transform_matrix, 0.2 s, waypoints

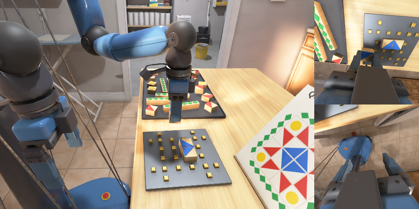R 171 -228 108, 10 0 -99, 0 -100 0, 94. L 414 -24 85, 0 1 -100, -4 -100 -1, 34. Base. Camera 348 -501 406, 2 85 -52, 100 -2 1
right matrix: 0.995 0.001 0.102 0.171 0.001 -1.000 0.001 -0.228 0.102 -0.001 -0.995 0.108; gripper: 0.094
left matrix: 0.999 -0.040 -0.001 0.414 -0.040 -0.999 0.007 -0.024 -0.001 -0.007 -1.000 0.085; gripper: 0.034
base: 0.000 0.000 0.000

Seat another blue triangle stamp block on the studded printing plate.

right matrix: 0.996 0.000 0.090 0.171 0.000 -1.000 -0.002 -0.228 0.090 0.002 -0.996 0.109
left matrix: 1.000 -0.004 0.001 0.411 -0.004 -1.000 -0.001 -0.076 0.001 0.001 -1.000 0.082; gripper: 0.022
